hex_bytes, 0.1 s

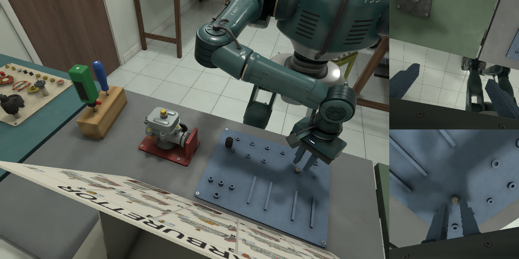R 293 516 360, 0 100 0, -61 0 80, 20. L 642 256 314, 0 100 0, -93 0 37, 110. Base. Camera 563, 0 73 68, 100 0 0

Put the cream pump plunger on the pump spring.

803805832800800800D21800800800800800800000800800800
